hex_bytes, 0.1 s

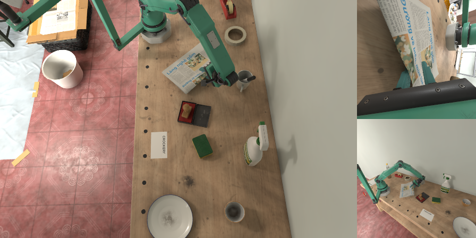R 40 1075 666, -49 66 57, -43 -75 50, 28. Camera 1108, -8 93 36, 100 8 0

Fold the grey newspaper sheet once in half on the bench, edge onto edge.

7FB79477E8A8800802BF4
